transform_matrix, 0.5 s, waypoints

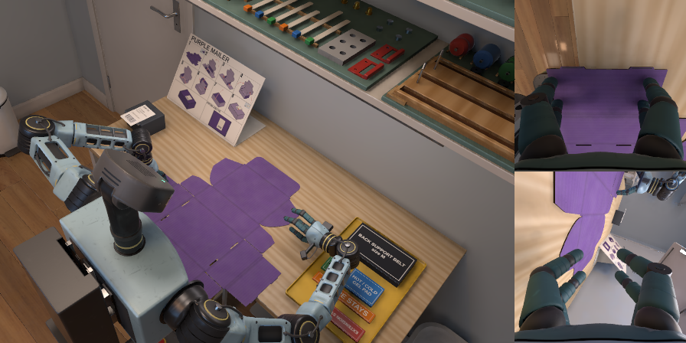R 578 -77 873, 3 96 -26, -30 26 92, 45, tips 19 -30 131, 19 30 131, -19 30 131, -19 -30 131. L 337 403 794, 0 0 -100, 100 4 0, 112, tips 19 66 131, 19 -66 131, -19 -66 131, -19 67 131. Base. Camera -184 -556 2031, 52 45 -73, 72 -69 8
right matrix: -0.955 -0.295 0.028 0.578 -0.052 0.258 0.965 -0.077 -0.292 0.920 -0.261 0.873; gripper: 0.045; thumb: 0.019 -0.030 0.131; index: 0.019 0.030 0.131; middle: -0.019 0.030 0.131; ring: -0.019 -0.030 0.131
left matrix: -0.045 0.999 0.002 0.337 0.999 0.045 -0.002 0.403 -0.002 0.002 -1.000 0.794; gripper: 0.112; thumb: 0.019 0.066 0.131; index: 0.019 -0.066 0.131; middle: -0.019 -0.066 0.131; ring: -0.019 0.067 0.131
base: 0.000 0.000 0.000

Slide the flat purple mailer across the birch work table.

right matrix: -0.955 -0.295 0.027 0.578 -0.053 0.259 0.964 -0.076 -0.292 0.920 -0.263 0.873
left matrix: -0.045 0.975 0.219 0.332 0.999 0.043 0.015 0.404 0.005 0.220 -0.976 0.792; gripper: 0.101; thumb: 0.019 0.062 0.133; ring: -0.019 0.059 0.134
